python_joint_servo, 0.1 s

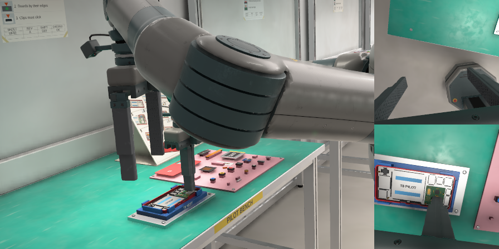R joints 86 29 -85 105 87 -94 96, 577 -100 42, 0 0 -100, -34 -94 0, 0. L joints 110 55 -85 109 -71 106 -123, 529 321 247, 0 0 -100, 0 -100 0, 128. Torso joints 596. Camera 233 1052 476, 27 -94 -22, -96 -27 -7
right.servo_j([1.502, 0.507, -1.482, 1.838, 1.524, -1.638, 1.669])
right.gripper.move(0.000)
left.servo_j([1.926, 0.962, -1.484, 1.902, -1.247, 1.856, -2.146])
left.gripper.move(0.128)
torso.move(0.596)

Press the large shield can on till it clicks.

right.servo_j([1.501, 0.507, -1.483, 1.839, 1.523, -1.637, 1.670])
